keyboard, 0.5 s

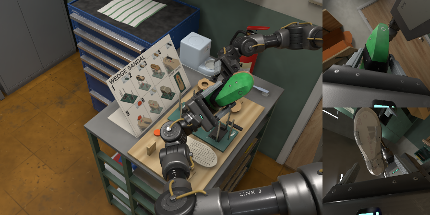R 227 732 774, -22 -20 -95, 63 71 -30, 100. L 200 683 669, 79 -37 49, 59 69 -43, 71. Base. Camera 1096, 0 74 67, 100 0 0

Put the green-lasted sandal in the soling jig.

R> a8 r9 s9 k4 L> x8
